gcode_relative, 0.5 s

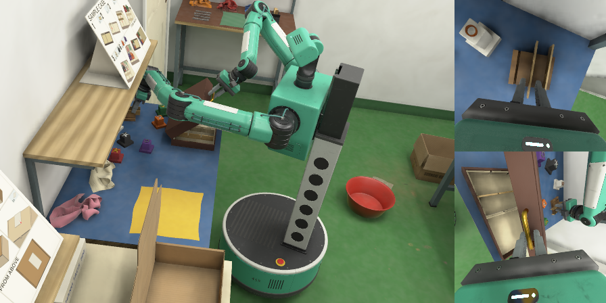R 442 30 977, 63 21 -75, 71 24 66, 16. L 803 116 820, 30 17 -94, 49 -87 0, 21. Base. Camera -142 1690 2007, 22 -76 -61, -92 -36 13

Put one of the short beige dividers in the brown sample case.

T1 G91 G1 X0.0 Y0.0 Z0.0 A0.0 B0.0 C0.0 S15.8
T2 G91 G1 X1.7 Y1.9 Z-5.7
